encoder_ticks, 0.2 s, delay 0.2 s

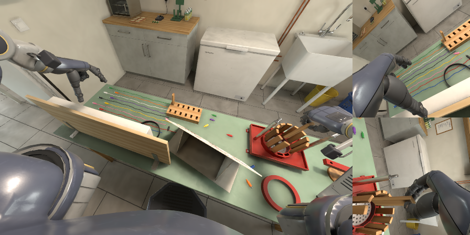R joints 78 40 -32 112 50 -92 -52, 430 -470 1077, 33 -41 -85, 88 45 12, 6, tips 15 37 124, 23 59 125, 6 58 125, -10 42 56, -22 42 51. L joints 88 84 -52 107 91 -92 6, 402 380 1172, 0 0 -100, -98 18 0, 96, tips 15 12 123, 23 -106 124, 6 -106 125, -10 -40 66, -21 -39 60. Torso joints 619. Base. Camera 105 12 1470, 58 9 -81, 15 -99 0
2937,2507,1685,3322,2622,1005,1460,6,15,37,124,23,59,125,6,58,125,-10,42,56,-22,42,51,3055,3005,1459,3261,3083,1006,2120,96,15,12,123,23,-106,124,6,-106,125,-10,-40,66,-21,-39,60,619,0,0,2048

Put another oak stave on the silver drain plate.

2999,2473,1710,3220,2600,1072,1353,0,16,60,115,21,46,120,5,45,119,-11,43,56,-21,42,51,3054,3005,1459,3260,3083,1006,2119,96,15,12,123,23,-106,124,6,-106,125,-10,-40,66,-21,-39,60,618,0,0,2048
